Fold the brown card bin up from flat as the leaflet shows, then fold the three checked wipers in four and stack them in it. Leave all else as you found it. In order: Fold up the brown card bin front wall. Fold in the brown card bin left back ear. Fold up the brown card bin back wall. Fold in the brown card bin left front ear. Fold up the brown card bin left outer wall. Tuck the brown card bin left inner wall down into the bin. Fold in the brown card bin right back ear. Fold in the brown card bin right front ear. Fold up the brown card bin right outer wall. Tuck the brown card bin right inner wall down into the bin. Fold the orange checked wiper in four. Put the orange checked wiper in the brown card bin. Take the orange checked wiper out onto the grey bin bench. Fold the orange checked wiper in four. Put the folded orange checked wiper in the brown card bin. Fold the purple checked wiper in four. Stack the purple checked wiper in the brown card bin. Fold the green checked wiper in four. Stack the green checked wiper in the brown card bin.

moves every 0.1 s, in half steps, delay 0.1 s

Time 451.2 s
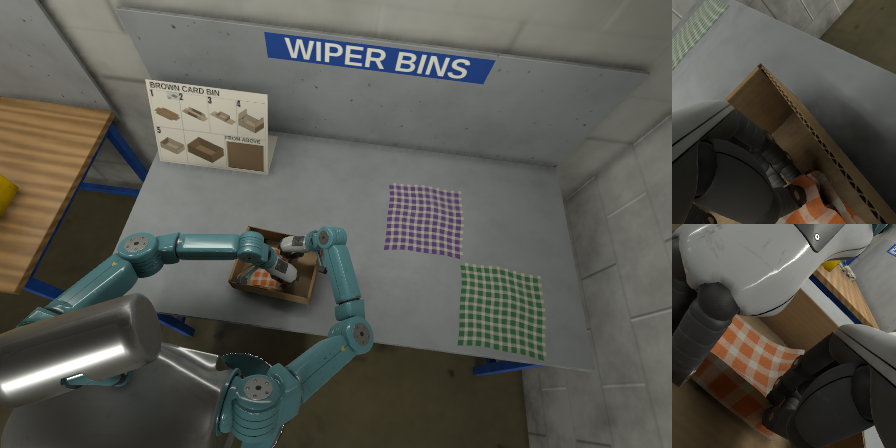C563 R476781360486599503403486521000t516542622i521556625m505556624e521739288 L471781338486599503403486521001t516460623i520443624m504444624e385725337

R513512498 L513512498
R507508498 L507506498
hold
hold
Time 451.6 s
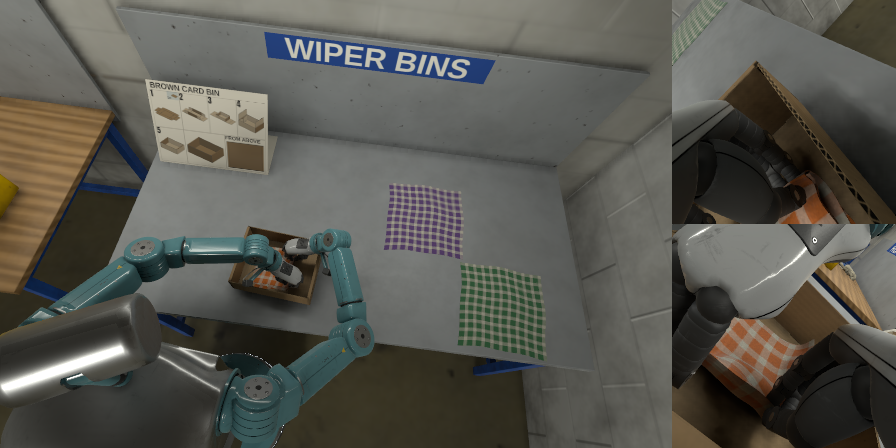C563 R478782360486599503403486521000t516542622i521555625m505556624e521740287 L474783338486599504403486521001t516460623i520443624m504444624e387725336

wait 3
Rt501514495m500496499
Rt501512496i499491496 Lt501489496i500509497m501503499
Rt500505498i500495498m499498500 Lt501492497i500506498m501502499
Rt499494501i500503500m499503501 Lt501493498m500501500
R500500500t499491502i500505501m499504501 L500498500t500499499i500502499m500499500
Rt499488502i500508501m500507501 L500496500t499507501i501495501m500494501
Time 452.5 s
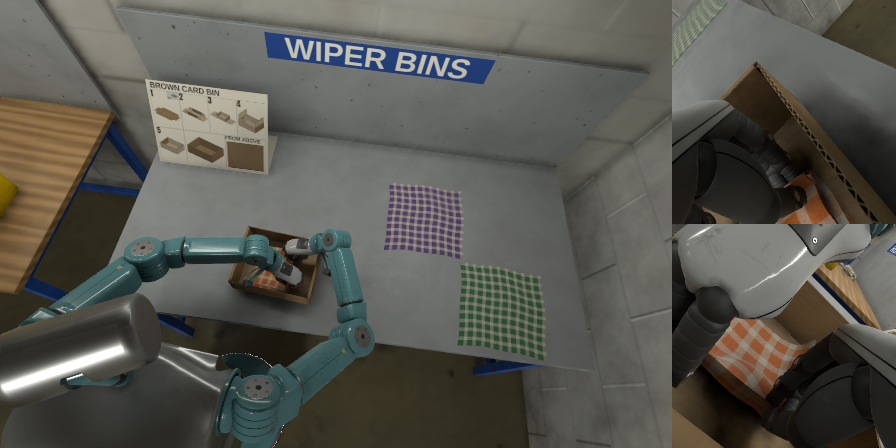C563 R478782359486599503403486521005t515538623i521557625m504558625e521740287 L474783338487599503403486521003t516461623i520443625m504443624e387725336

R501498501m500506500 L500496500t499510501i501494501m500493501
R501490501i500505500m500507500 L501486501t500510502i501493501m500493501
R500478500t500497500i500503500m500506500 L503466500t500508501i500494500m500495500
R501462499t500497500i500504500m500504500e513480501 L503446500499500499500m500496500
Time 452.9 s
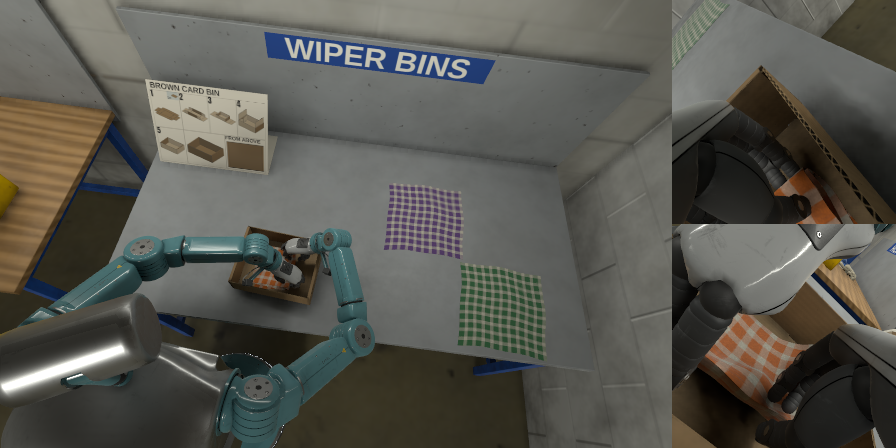C563 R479780360486599503403486521021t515529625i521564625m504566625e521739287 L474779338487599503403486521020t515471625i521436625m504435625e387723336

R501446499500500497500t500497500 L499430501498502496500t500504500i500496500m500497500e490452520
R499432501500500494500t500496500i500504500m500502500 L496422502498502493500t500504500i500497500m500497500e483444525
R497422503498500493500m500501500 L492422503497500492500i500497500m500497500e479452524
R497428503498504493500t500497500i500503500m500502500 L485436505497494492500t500503500i500497500m500497500e469462523
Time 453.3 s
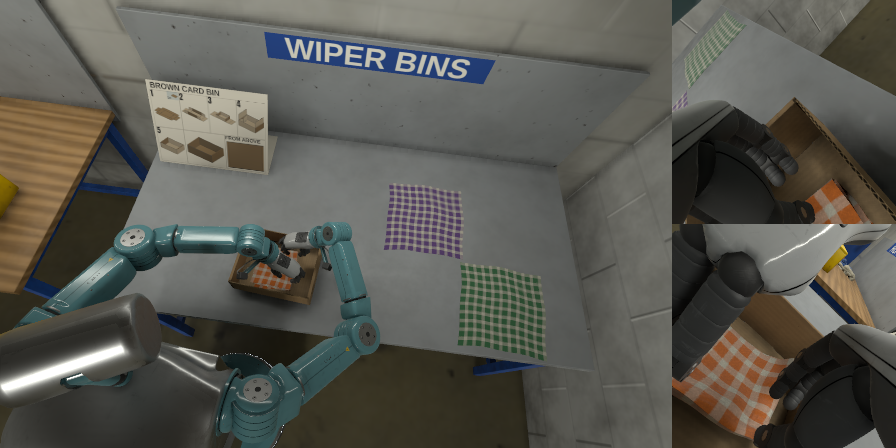C563 R479766360490599503403490521028t515526625i521569625m504569625e524732289 L473763338491600502403491522028t515475624i521432625m504431625e383713341

R499444504498508493500 L474458508497484492500i500498500
R502462507498516496500t500498500m500502500 L457474515500476492500
R509474514500524500500i500501500 L438482524500472492500
R514480521502530504500t501498500i500501500 L422486532500470492500t500501500i500499500m500499500
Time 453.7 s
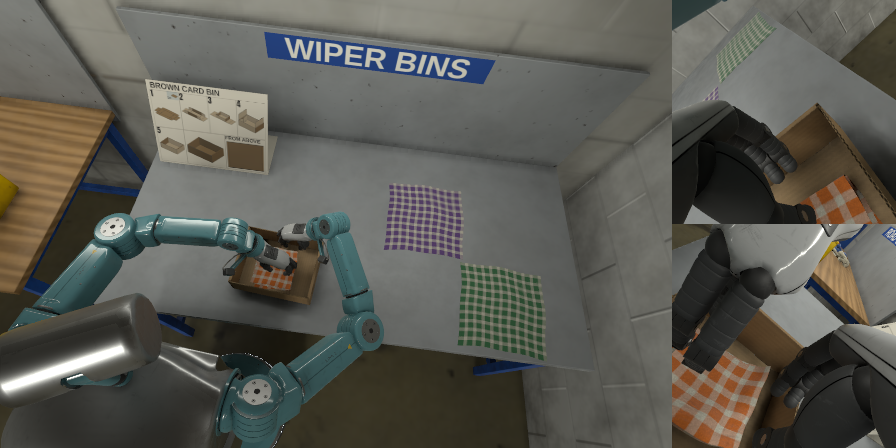C563 R480757361493600503406493533032t515524625i521570625m504571625e526728290 L464756341498600501400498506032t515477624i521430625m504429625e370710346

R517484523502530504500 L414490538500470492500
R517490526500530503500i500501500m500501500 L416492540498470493500t500502500i500499500m500499500e403498509
R514494526501530501500t500499500 L423496538498470493500i500499500e412498502
R510496525501530501500 L434498537500470494500e426500498
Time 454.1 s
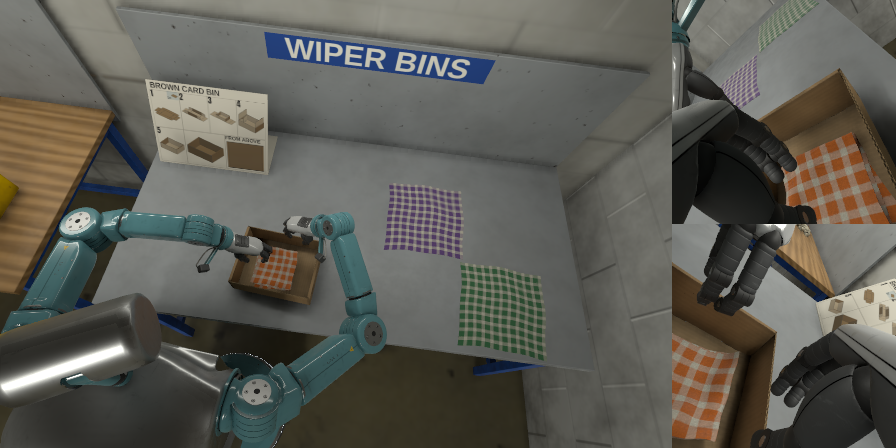C563 R483754367492600505416490553034t515522625i521571626m504572625e527728288 L447754350504600500402504483034t515478624i521429625m504428625e349710349

R507498522501532501500 L444500535501468496500
R504500522503532500500 L451500536503468497500
R501500523504530501500 L455500538503468500500
R498500526503530503500i500501500 L457500539503466500500m500499500
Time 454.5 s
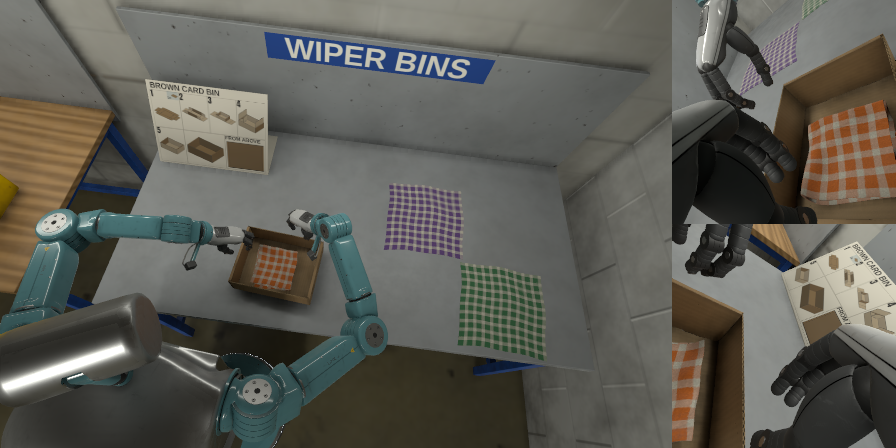C563 R484754372493599509431489571035t515522625i521572626m504572625e528728288 L436754358506600503409507460035t515478624i521428625m504428625e337711347

R497502524501530501500 L457502542504466498500
R494502524503530500500 L458502543503468497500
R493502526503530500500 L461502546501468499500
R493502526501530501500t500499500m500501500 L464500549503468500500
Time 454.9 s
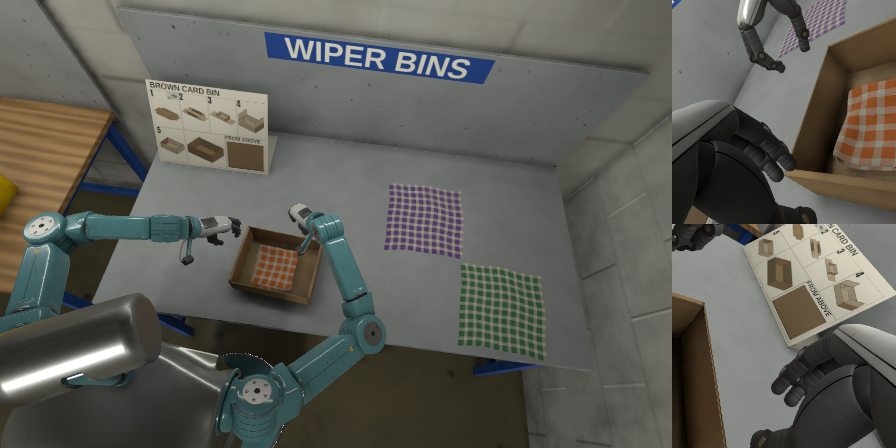C563 R483754378494599512449487585035t515522625i521573626m504572625e526729289 L427754367507600506422509439036t515478624i521428625m504427625e331712346

R490502526501532501500 L466502550504468498500
R487502526503532500500 L464504551503466497500
R484502526503530500500 L469504553503466497500e494498497
R483502528503530500500 L473502554504468498500
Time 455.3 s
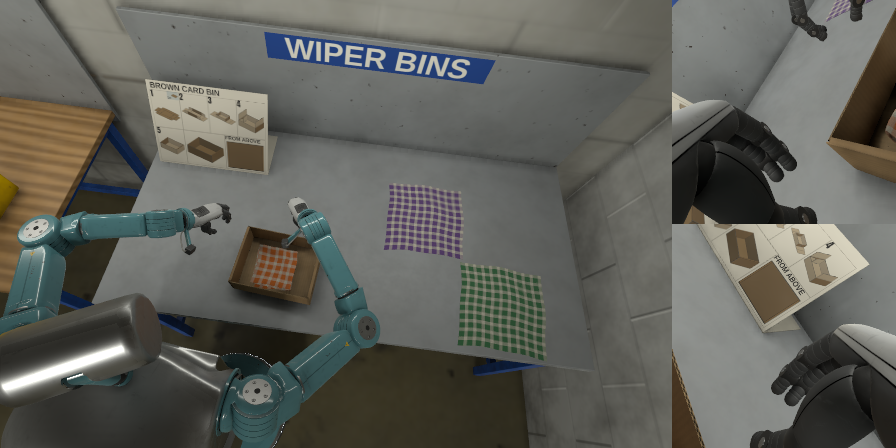C563 R480755384497599514470485594036t515521625i521573626m504573625e522731293 L419755378506599510439512421036t515478624i521428625m504427625e328713345

R483502528503530500500 L476502556504468498500
R480504528501530501500 L479506556501468499500t500501500i500499500
R477504528501532501500 L482504559501468499500
R476506530503532500500 L485504559504466498500
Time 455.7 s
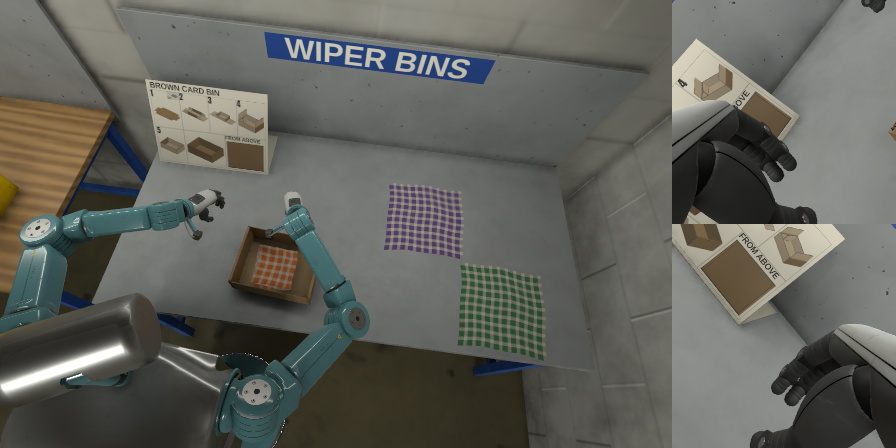C563 R476755390499599516493484598036t515521625i521573626m504573625e515733299 L414755391505599513460514409036t515479624i521427625m504427625e331713345

R473506530503530500500 L488504562504466498500
R474506525501526501500 L491506554504472498500
R480506519500520500500 L494506543504478498500
R488504513501514499500 L497504527501486499500
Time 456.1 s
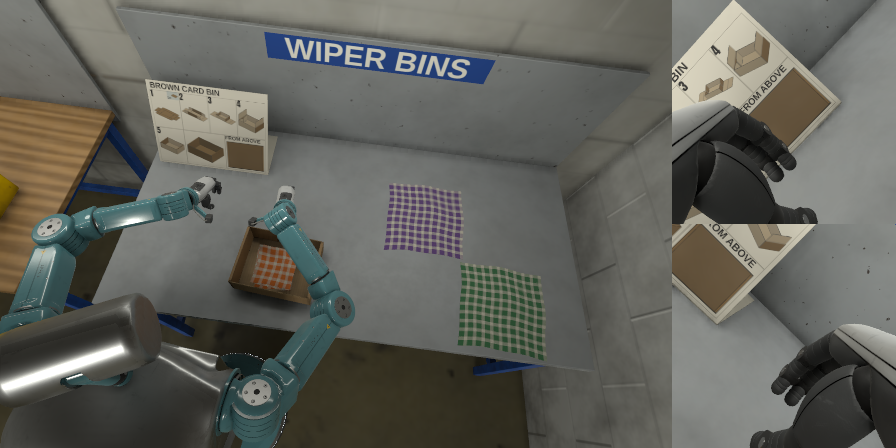C563 R471756395502599517512483598036t515521625i521573626m504573625e507734305 L412756403503599516481517403037t515479624i521427625m504427625e336715346

R495500506 L501500511500494500500
hold
hold
R500500500
hold
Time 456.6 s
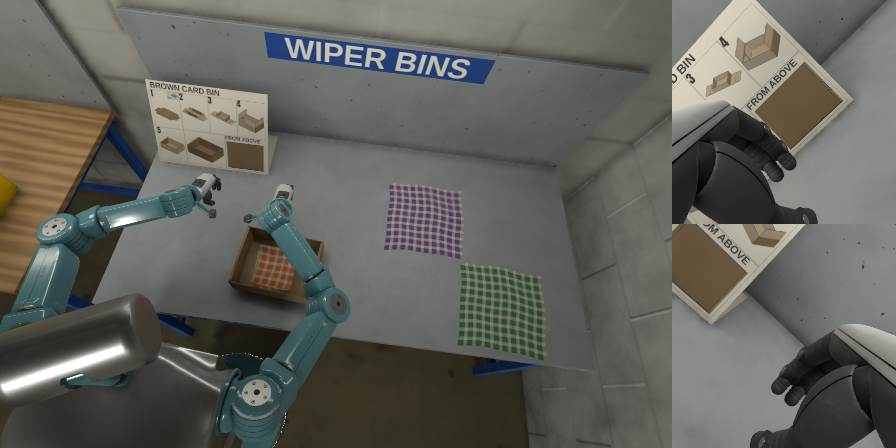C563 R471756396503598517515482597036t515521625i521573626m504573625e505734306 L412756404503599516484517403037t515479624i521427625m504427625e338715347

hold
R497500500
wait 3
B500499500
B501494500
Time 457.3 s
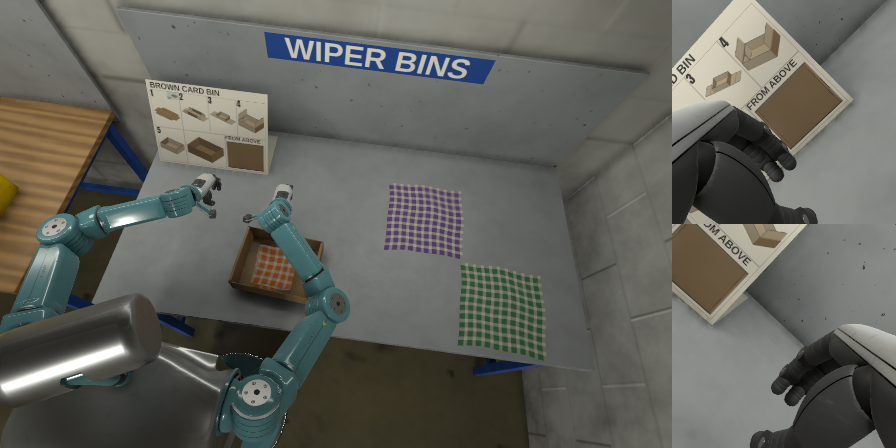C563 R470756396503598517515482597036t515521625i521573626m504573625e505734306 L412756404503599516484517403037t515479624i521427625m504427625e338715347

B502487500
B503479500
B503472500
B504466500
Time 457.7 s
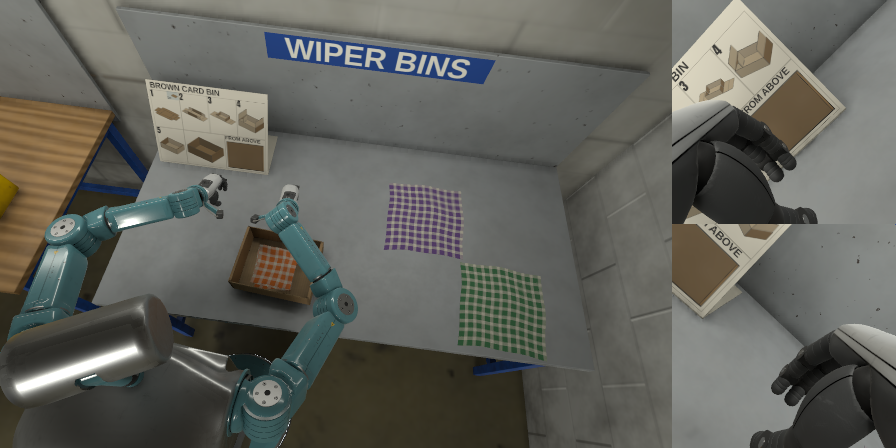C563 R479756396503598517515482597036t515521625i521573626m504573625e514734305 L421756404503599516484517403037t515479624i521427625m504427625e346715346

B505461499
B506455499
B507449500
R503502500 B507445500
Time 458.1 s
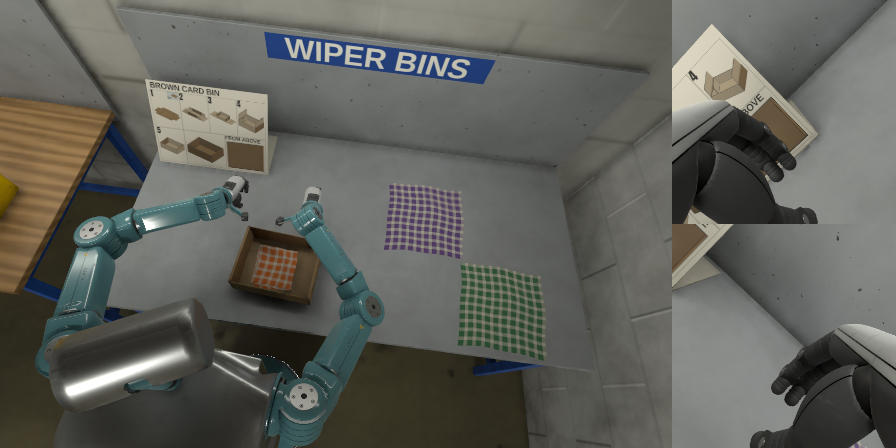C563 R499756394503598517515482597036t515521625i521573626m504573625e534734303 L441756402503599516483517403037t515479624i521427625m504427625e366715344

B508441499
B508438499
B509435500
B509433500
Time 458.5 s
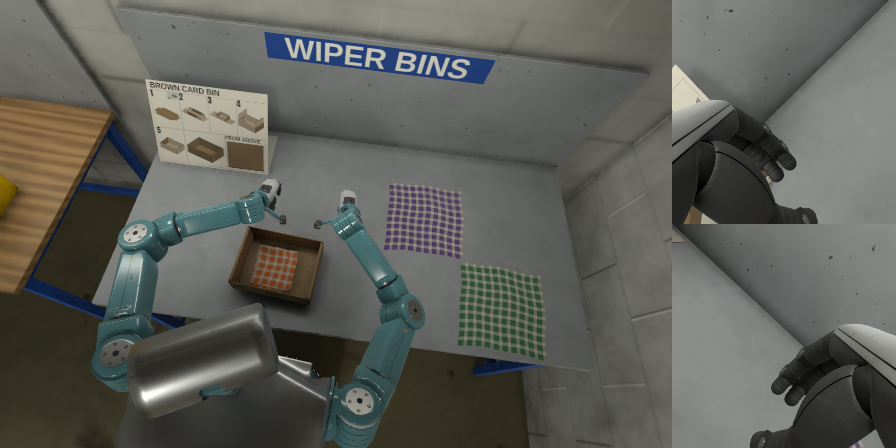C563 R527757392503598517515482597036t515521625i521573626m504573625e562734301 L469756400503599516483517403037t515479624i521427625m504427625e395715342

B509432500
B509431499
B509431499
B509431499
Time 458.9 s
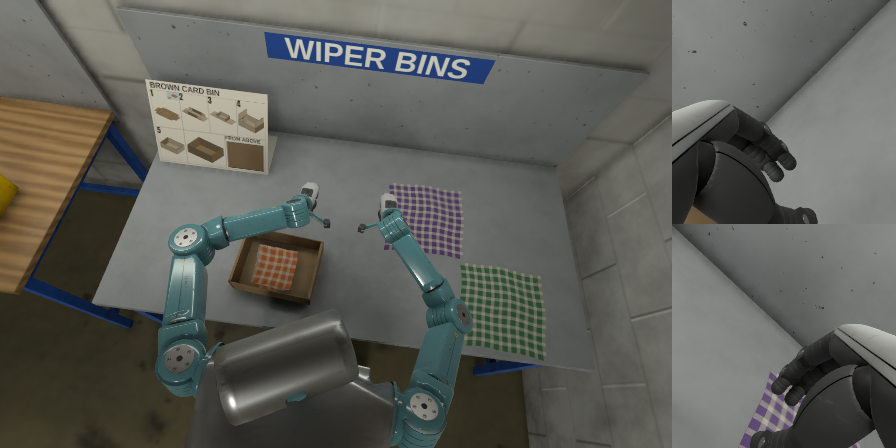C563 R559757389503598517515482597036t515521625i521573626m504573625e593734298 L501756397503599516483517403037t515479624i521427625m504427625e426715340

B508433500
B508435500
B508438500
B508442499
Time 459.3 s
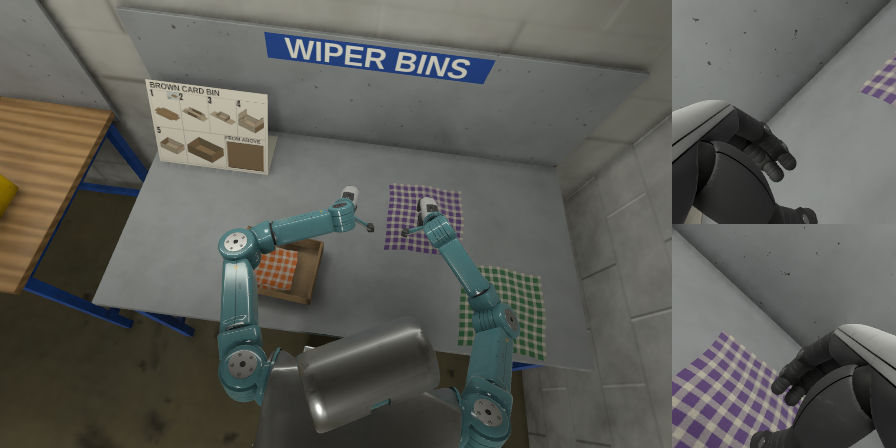C563 R589757386503598517515482597036t515521625i521573626m504573625e623734296 L531756395503599516483517403037t515479624i521427625m504427625e456715337

B507446499
B507450500
B506455500
B505461500
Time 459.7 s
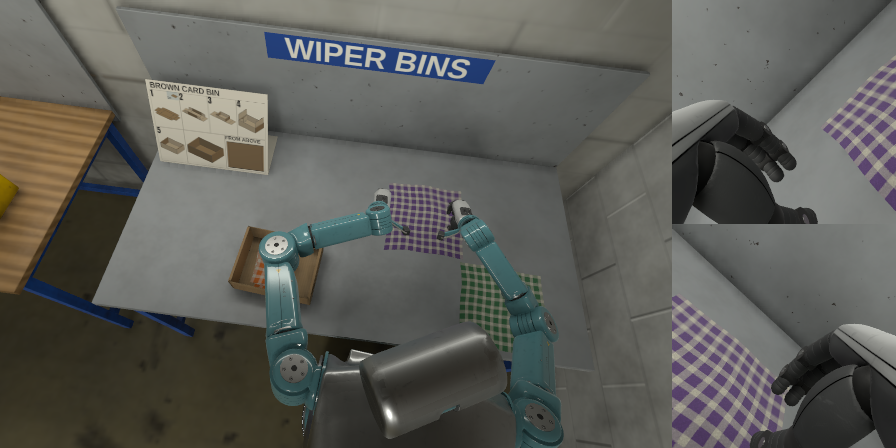C563 R612757384503598517515482597036t515521625i521573626m504573625e646734294 L554756393503599516483517403037t515479624i521427625m504427625e479715336

B504468500
B503474500
B503480499
B502487499
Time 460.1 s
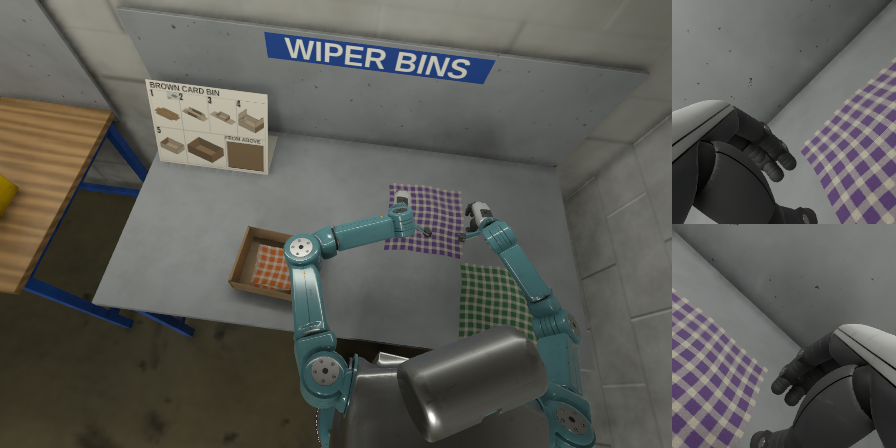C563 R624757383503598517516482597036t515521625i521573626m504573625e658734292 L566756392503599516483517403037t515479624i521427625m504427625e491715335

B501494500
hold
hold
hold
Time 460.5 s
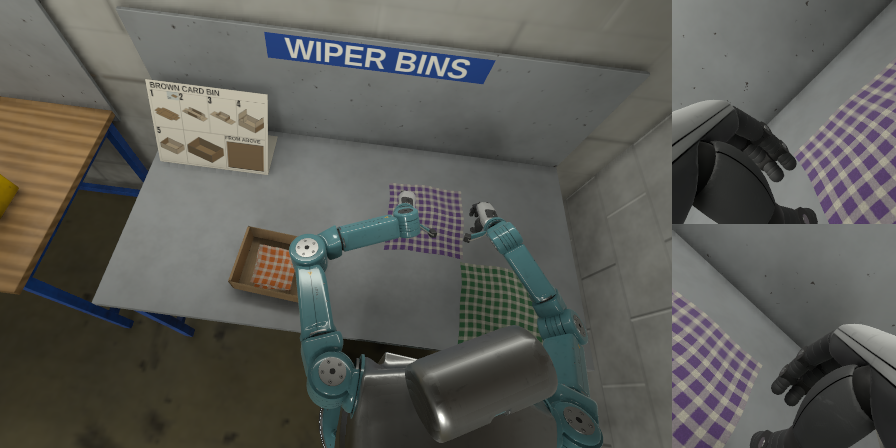C563 R626757383503598517516482597036t515521625i521573626m504573625e660734292 L567756392503599516483517403037t515479624i521427625m504427625e492715335

hold
hold
hold
R501514511497500500500 L502514510497500500500
R501530523494500500500 L504532522494498500500
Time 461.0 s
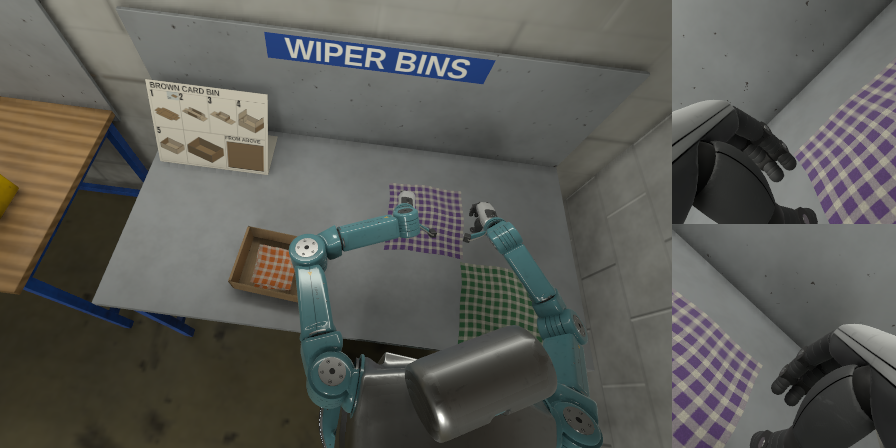C563 R626757383503598517516482597036t515521625i521573626m504573625e659734293 L568757392503599516483516403037t515479624i521427625m504427625e493715335

R500546535493498502500 L505548534493498502500
R502556542490498502500 L505556539490498502500
R501558541487498502500 L506558538490498502500
R499554537489498503500 L506554535492496500500
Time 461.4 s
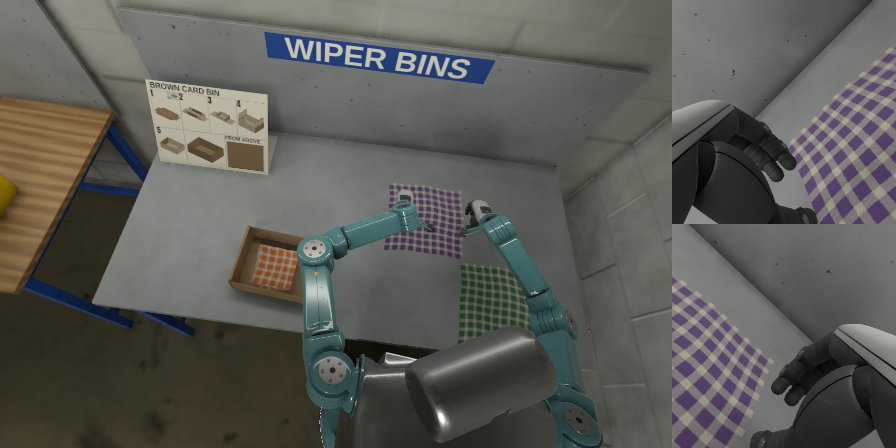C563 R626767391502599510515490598036t515521625i521573626m504573625e652733297 L569767399501600509484509402037t515479624i521427625m504427625e501719335

R500548530490498502500 L504548528492496500500
R502542521490498502500 L502542518490498502500
R502536513493498502500 L502536510492498500500
R500534506494498500500 L500532506
